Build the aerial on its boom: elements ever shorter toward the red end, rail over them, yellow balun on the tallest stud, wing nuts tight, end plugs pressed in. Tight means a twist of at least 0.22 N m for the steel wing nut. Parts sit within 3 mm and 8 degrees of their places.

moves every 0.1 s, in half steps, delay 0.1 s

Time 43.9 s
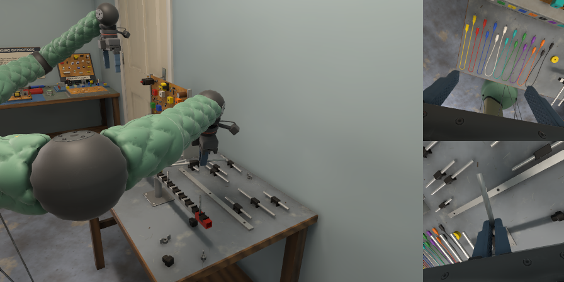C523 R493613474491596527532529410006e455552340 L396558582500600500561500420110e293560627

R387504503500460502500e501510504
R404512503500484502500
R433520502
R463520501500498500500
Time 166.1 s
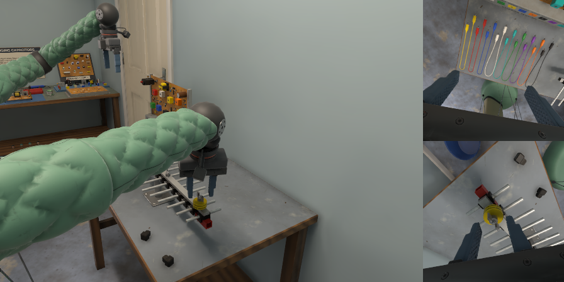C523 R495609419497598520401500483042e435545297 L396559582500600500561500420110e293560627

R498500492466500494500
R489498482479504497500
R478498468493506498500
R471498466500506500500
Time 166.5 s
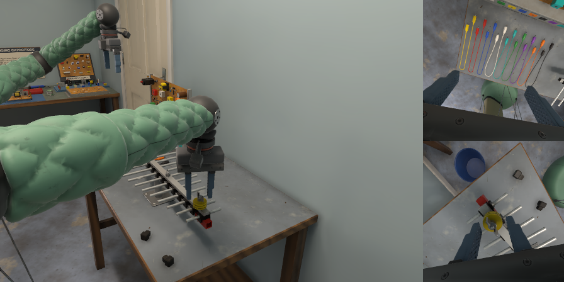C523 R494610417500600500401500485042e438539304 L397559582500600500561500420110e293560627

R474496476500506500500
R473498492500506500500e498494500
R472498503500508500500
R473498515500508500500
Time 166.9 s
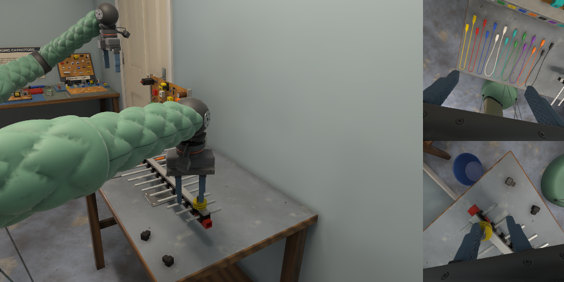C523 R489610413501600500401501490042e435538300 L396558582500600500561500420110e293560627

R479498526500506502500
R487498532500506502500
R496498534500506500500
R506498534500506500500
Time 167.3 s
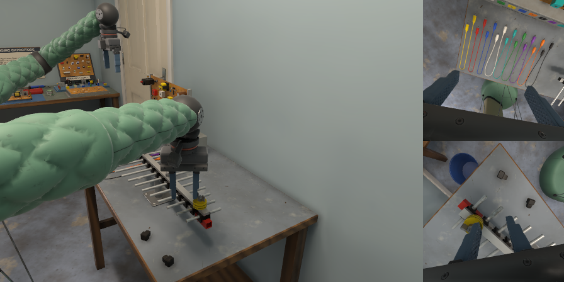C523 R485610419500600500400500496042e437537302 L397558582500600500561500420110e293560627

R517496527502506500500
R522498513502506500500
R525498500500506500500
R524498488500506500500
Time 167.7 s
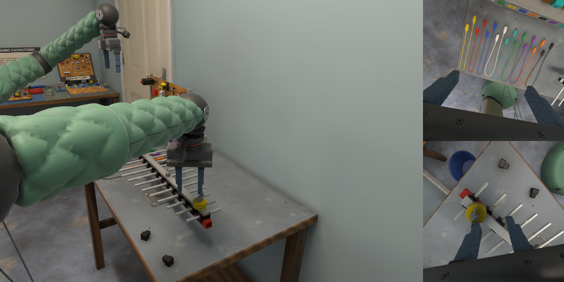C523 R489610424500600500400500501041e440537308 L396559582500600500561500420110e293560627

R521498476502506500500
R511498469502506500500e496504491
R502498465500508498500e492500485
R492498465500508498500e489500482
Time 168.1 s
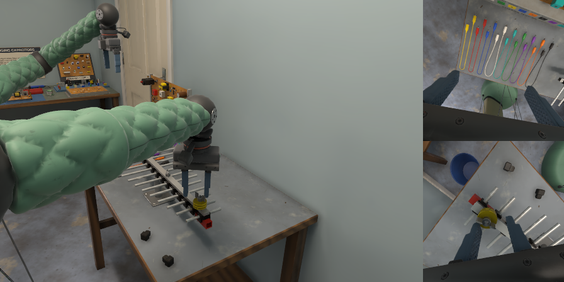C523 R493610419500600500400500505042e439537306 L396559582500600500561500420110e293560627

R481498472500506500500
R475498481500506500500
R471496493500506500500
R473498509498508500500
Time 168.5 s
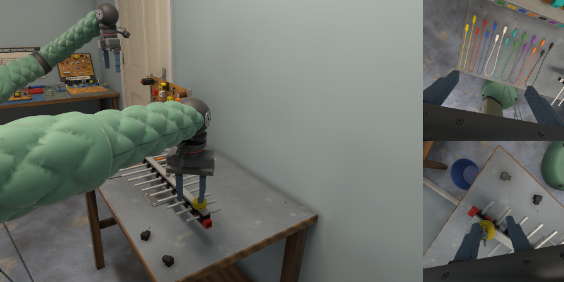C523 R489610414500600500401500510042e436537301 L396558582500600500561500420110e293560627

R476498520498508500500
R484498528500506500500
R493498532502506500500
R504498534500506502500
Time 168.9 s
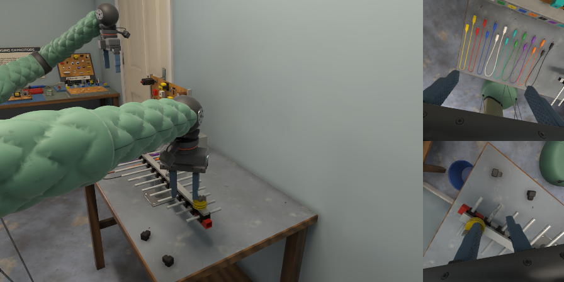C523 R486610419501600500401501516042e437536303 L396559582500600500561500420110e293560627

R514496532500506502500
R521498520502506500500
R527498508501506498500
R525498494500506500500
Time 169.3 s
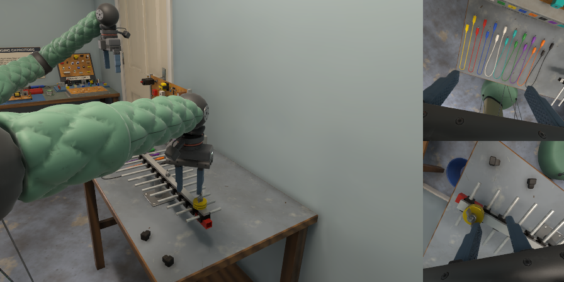C523 R489610425500600500402500521041e440536309 L397559582500600500561500420110e293560627

R521498483500506500500e504500507
R514498472501508498500
R506498466501508498500
R495498464500506500500
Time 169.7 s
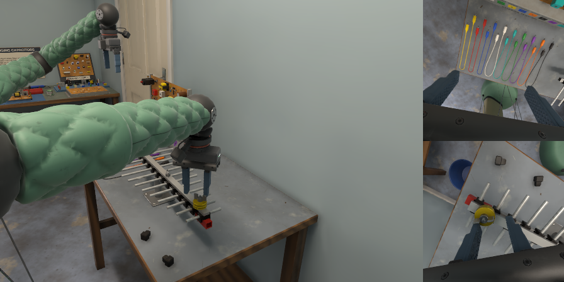C523 R493610422500600500404500526042e440536308 L397559582500600500561500420110e294560627

R484498467500506500500
R476496477500506500500
R472496488500506500500
R473498500498508500500
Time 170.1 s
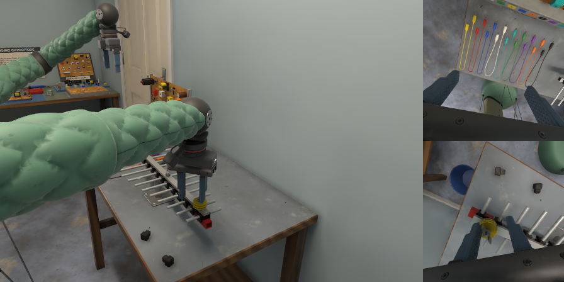C523 R490610416500600500405500531042e437536303 L396558581500600500561500420110e293560627

R474498512498508500500
R481498523500506500500
R489498530500506500500
R502498533500506502500e522496540
